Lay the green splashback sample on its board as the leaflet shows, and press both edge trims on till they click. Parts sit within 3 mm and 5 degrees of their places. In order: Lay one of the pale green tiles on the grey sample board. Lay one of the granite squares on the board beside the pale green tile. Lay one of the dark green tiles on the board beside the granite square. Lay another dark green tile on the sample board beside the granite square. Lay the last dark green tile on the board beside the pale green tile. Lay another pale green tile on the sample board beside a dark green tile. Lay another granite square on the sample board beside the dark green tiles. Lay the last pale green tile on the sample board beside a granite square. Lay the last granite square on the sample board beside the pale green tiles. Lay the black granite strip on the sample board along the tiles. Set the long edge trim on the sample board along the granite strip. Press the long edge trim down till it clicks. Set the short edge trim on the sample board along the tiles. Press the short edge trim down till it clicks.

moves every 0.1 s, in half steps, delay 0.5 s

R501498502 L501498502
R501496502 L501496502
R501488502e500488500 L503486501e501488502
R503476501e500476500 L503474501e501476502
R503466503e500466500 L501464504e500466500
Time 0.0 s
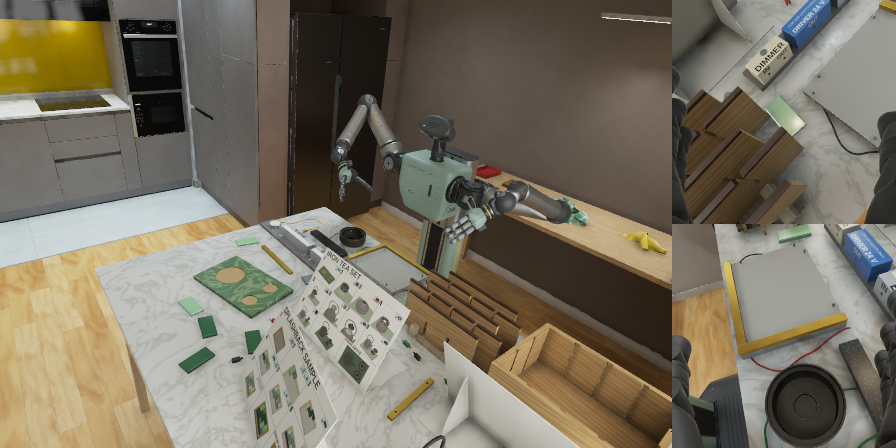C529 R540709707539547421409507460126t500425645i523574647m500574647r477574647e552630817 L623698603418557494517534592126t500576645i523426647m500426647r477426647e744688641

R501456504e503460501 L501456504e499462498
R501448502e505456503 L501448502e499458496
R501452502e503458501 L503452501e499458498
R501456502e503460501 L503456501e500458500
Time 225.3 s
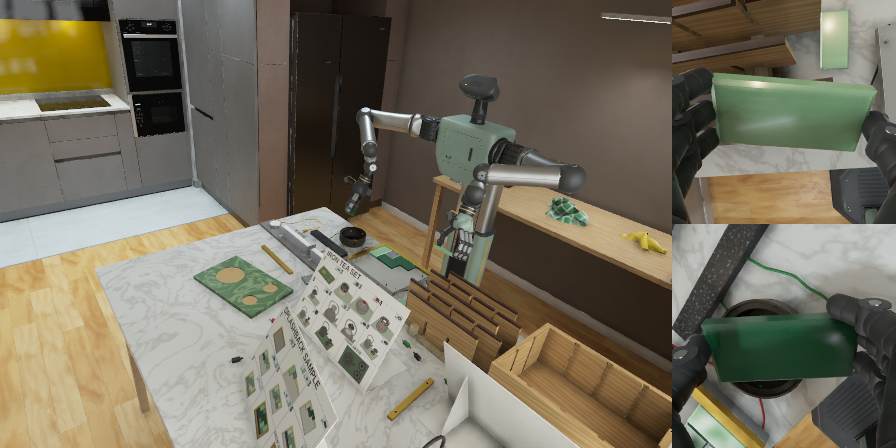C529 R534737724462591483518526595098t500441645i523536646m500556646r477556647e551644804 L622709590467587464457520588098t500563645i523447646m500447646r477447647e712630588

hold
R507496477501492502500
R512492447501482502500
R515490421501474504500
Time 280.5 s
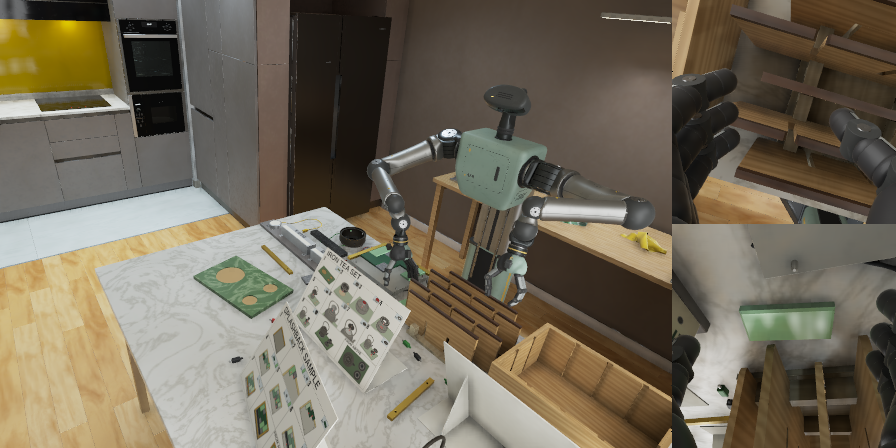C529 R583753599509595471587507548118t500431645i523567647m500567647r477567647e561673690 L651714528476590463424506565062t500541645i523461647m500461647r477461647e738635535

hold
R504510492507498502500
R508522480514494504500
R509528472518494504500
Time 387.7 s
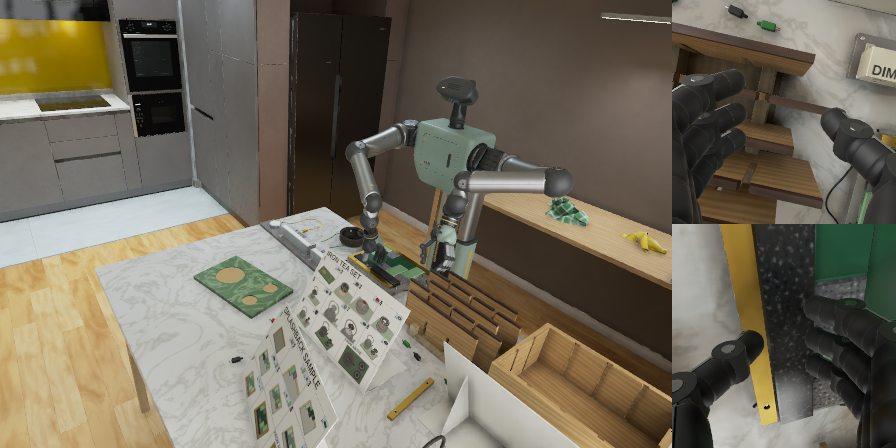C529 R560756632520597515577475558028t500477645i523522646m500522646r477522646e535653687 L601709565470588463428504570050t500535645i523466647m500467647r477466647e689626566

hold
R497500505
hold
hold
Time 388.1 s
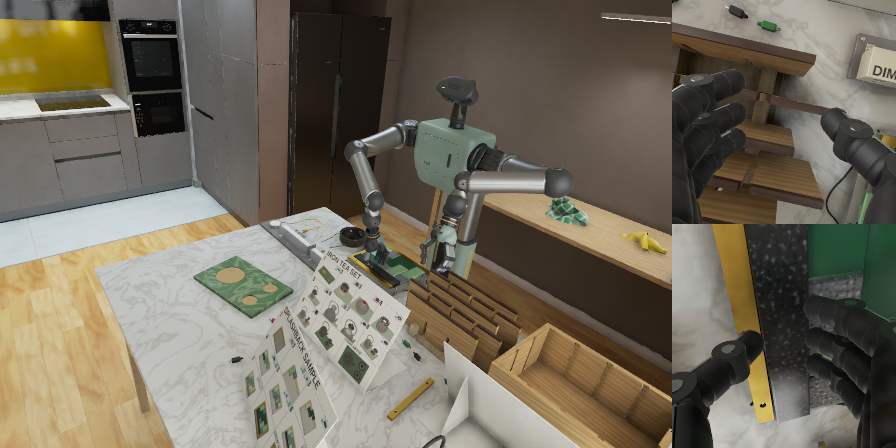C529 R561756633520597514578476558028t500477645i523522646m500522646r477522646e534653687 L601709564470588463428504570050t500535645i523466647m500467647r477466647e689626566

R501498504
hold
R501500504
R503508501
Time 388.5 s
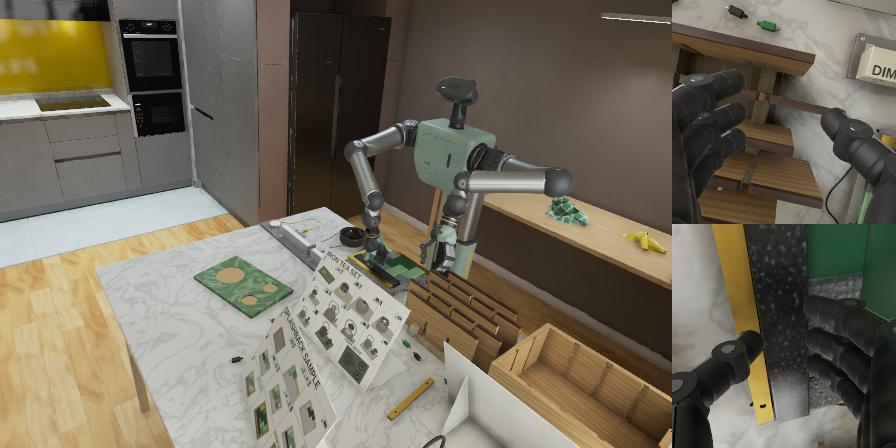C529 R561756633520597514578476558028t500477645i523522646m500522646r477522646e534653687 L601709565470588463428504570050t500535645i523466647m500467647r477466647e688626566

R503516501
R501516502
R501512502
R501506504
R501502504
hold
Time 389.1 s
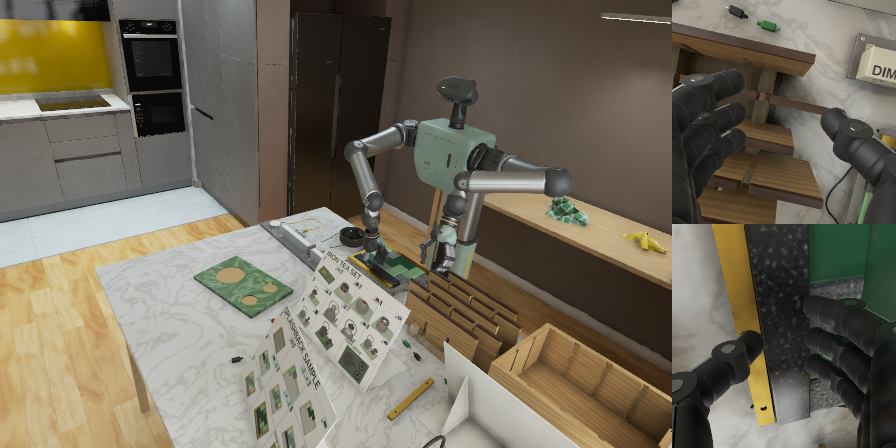C529 R561757633520597514578476558028t500477645i523522646m500522646r477522646e534653687 L601709565470588463428504570050t500535645i523466647m500467647r477466647e688626566

hold
hold
R501504502
R501510502
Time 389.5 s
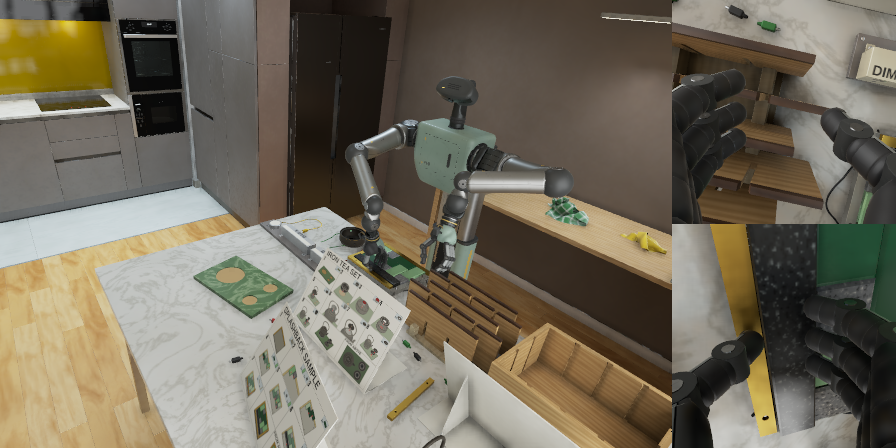C529 R561760633520597514578476558028t500477645i523522646m500522646r477522646e535655687 L601709564470588463428504570050t500535645i523466647m500467647r477466647e688626566

R501512504t500499500
R504514505
R504514507t500496501
R504514507t500495502
R505516509t500494503
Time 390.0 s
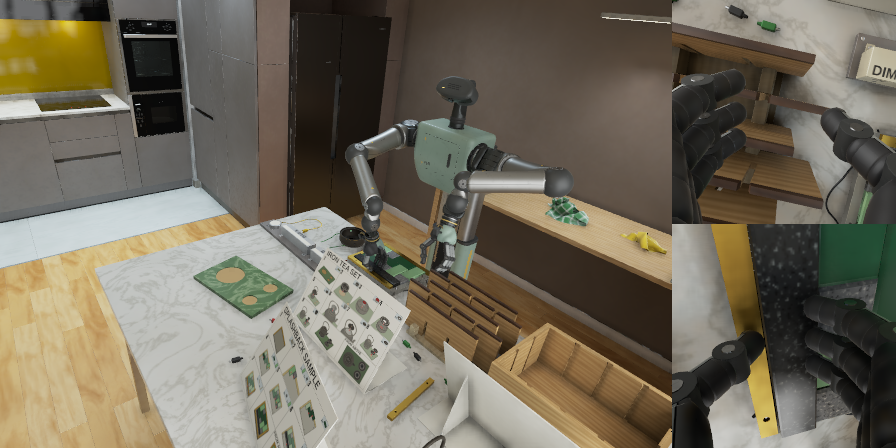C529 R561761632519597514578476558027t500478644i523522646m500522646r477522646e535655687 L601709564470588463428504570050t500535645i523466647m500467647r477466647e688626566

R507516508t500493503
Rt500491504
Rt500490504
Rt500489505
Rt500488505
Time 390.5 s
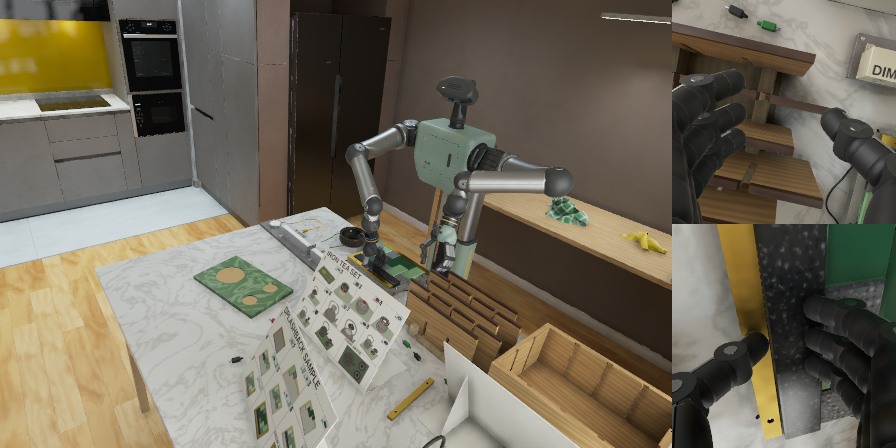C529 R561761632519597513578477558024t500481643i523522646m500522646r477522646e536656686 L601709565470588463428504570050t500535645i523466647m500467647r477466647e688626566

R505514509t500488505
R505502509t500487504
R504492507504498494500t500487504
R502500506
R499512504
R500516506
R503514508
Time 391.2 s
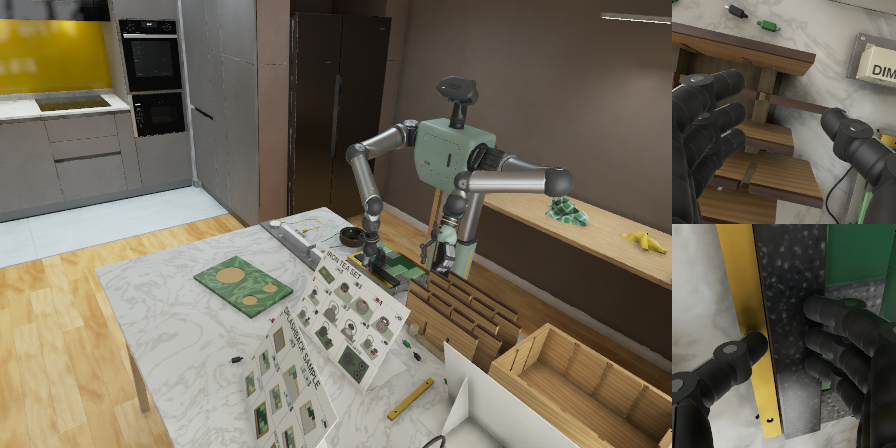C529 R561761632518597513578478558025t500480644i523522646m500522646r477522646e536656686 L601709565470588463428504570050t500535645i523466647m500467647r477466647e688626566

Rt500492502
Rt500493502
R501510508
R495492516t500493502
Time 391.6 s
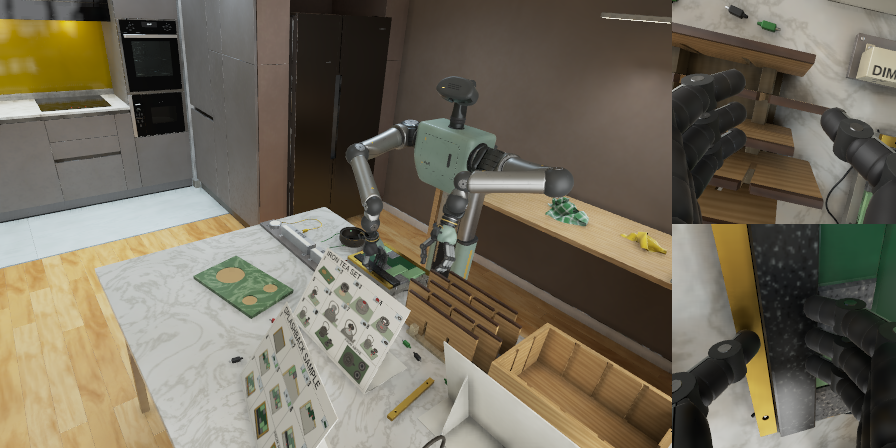C529 R561760632520597515577475559030t500474646i523522646m500522646r477522646e536656686 L601709564470588463428504570050t500535645i523466647m500467647r477466647e688626566

R486472526499498503500
R473460539491494510500t500499500
R464460550484488516500t500505498
R462466555482486521500t500506498
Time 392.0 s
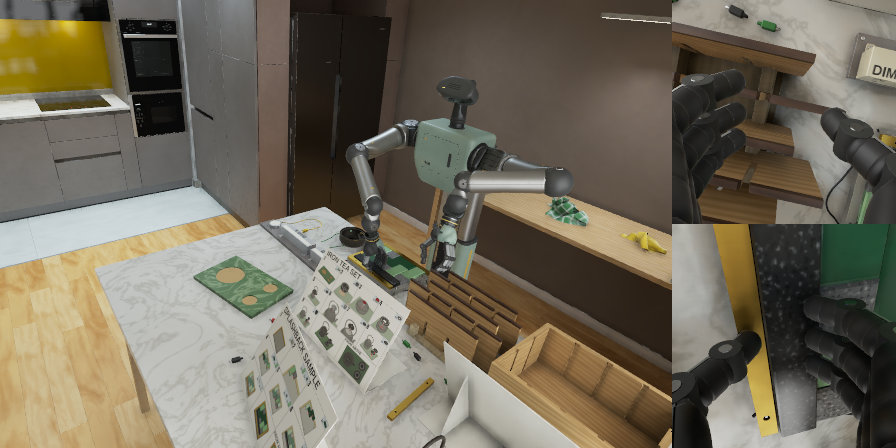C529 R561761632520597514577476559030t500475645i523522646m500522646r477522646e536656686 L601709565470588463428504570050t500535645i523466647m500467647r477466647e688626566

R459470554480484522500
R460474551480484522500t500503499
R460476551480486523500
R457476555482484523500e474468568
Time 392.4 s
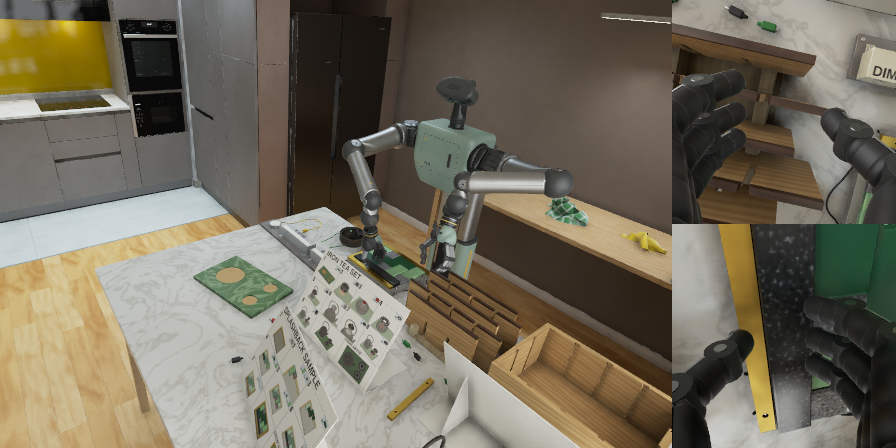C529 R558756637516598512577480561035t500470647i523522646m500522646r477522646e530652692 L601709564470588463428504570050t500535645i523466647m500467647r477466647e688626566

R453476560482484523500
R452476565482482523500
R448476570487480523500
R440478573491480522500
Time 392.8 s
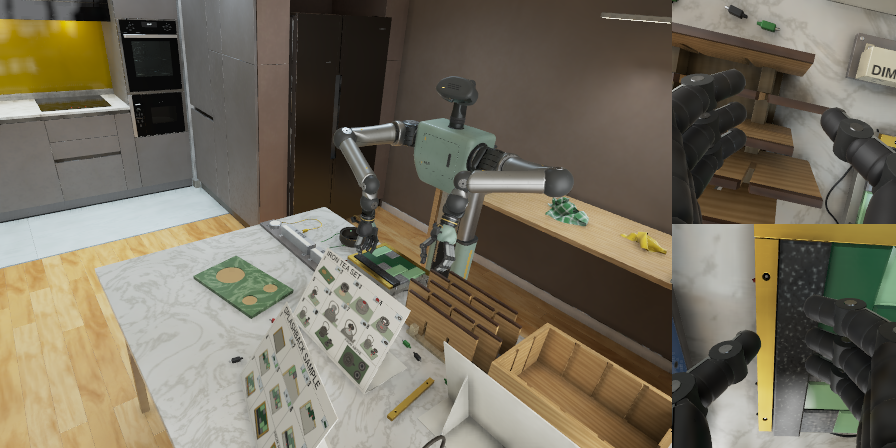C529 R548749648499600498570502571030t500475645i523522646m500522646r477522646e521644708 L601709565470588463428504570050t500535645i523466647m500467647r477466647e689626566

R439482576494480521500e493486606
R437486576500480519500
R438488574508480516500e505510604
R436492574513480514500e512516599
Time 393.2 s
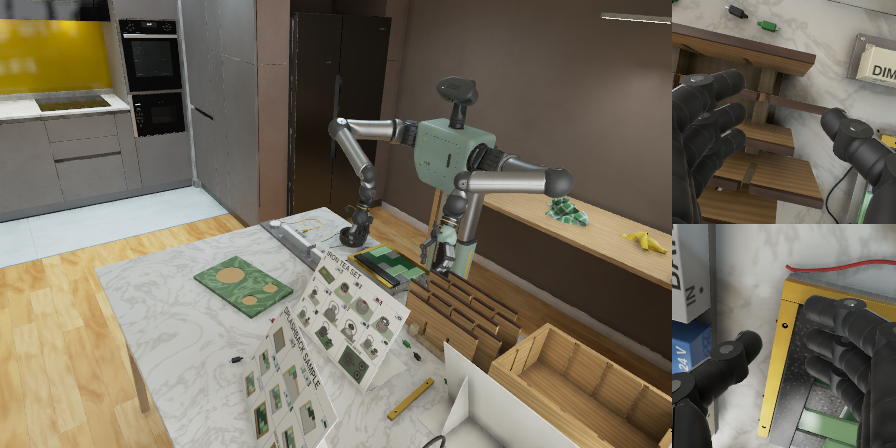C529 R538744660482597483559524577029t500476645i523522646m500522646r477522646e515638725 L601709564470588463428504570050t500535645i523466647m500467647r477466647e689626566

R435494575515480514500
R442496566515482512500
R452494556514486510500e515518558
R464496544511490509500
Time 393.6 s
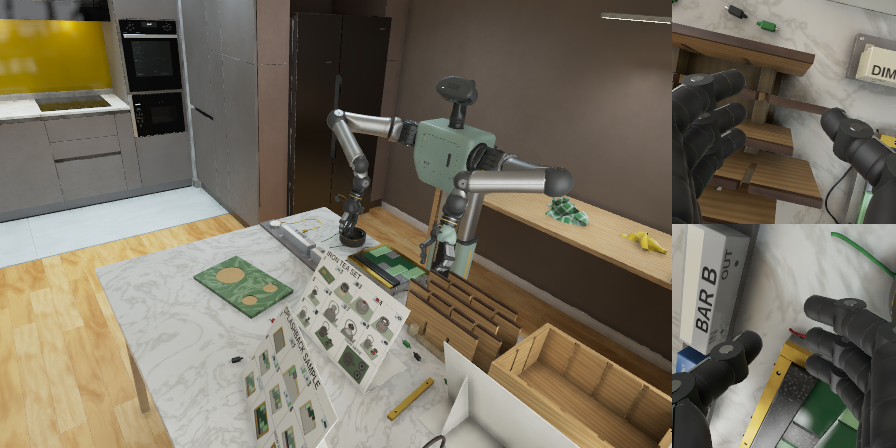C529 R524740676470592476541536584029t500476645i523522646m500522646r477522646e514635749 L601709565470588463428504570050t500535645i523466647m500467647r477466647e689626566

R476498529506492506500
R488498515503496503500
hold
hold
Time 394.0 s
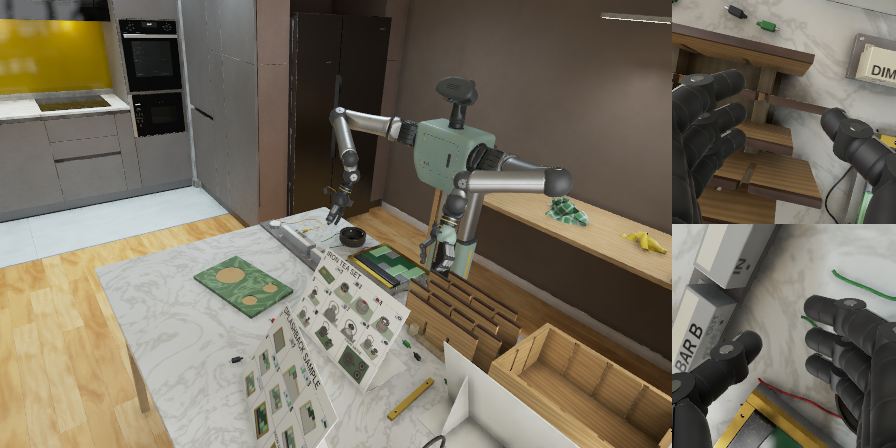C529 R510739691465591480525530592029t500476645i523522646m500522646r477522646e517638769 L601709565470588463428504570050t500535645i523466647m500467647r477466647e689626566

hold
hold
hold
R504500499
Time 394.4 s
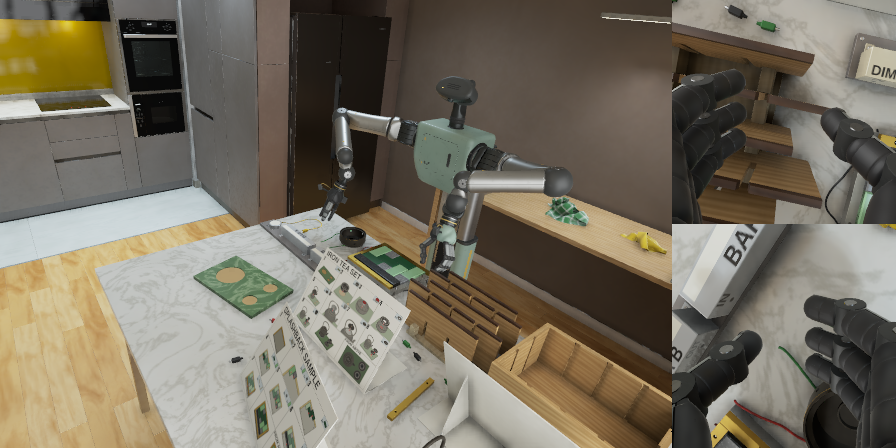C529 R504738698462591483518525595029t500476645i523522646m500522646r477522646e520640776 L601709565470588463428504570050t500535645i523466647m500467647r477466647e689626566

hold
hold
hold
B501503499
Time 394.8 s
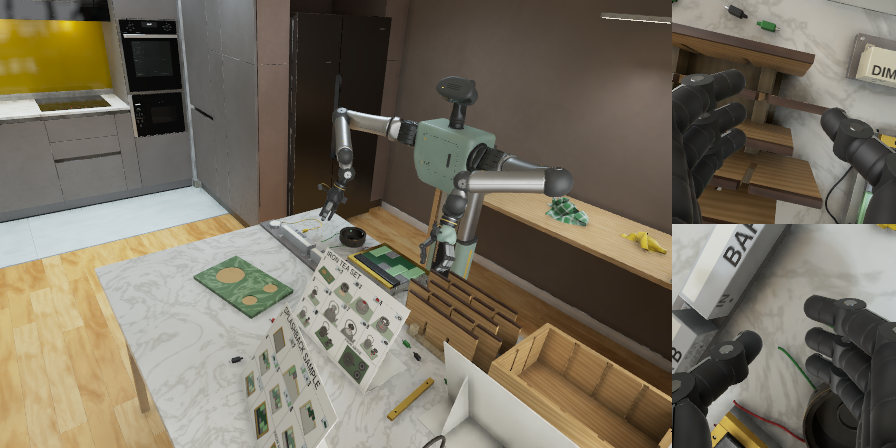C529 R504738698462591483518525595029t500476645i523522646m500522646r477522646e519640776 L601709565470588463428504570050t500535645i523466647m500467647r477466647e689626566

B504511494
B509522487
B514533480
B518542475
B521550471
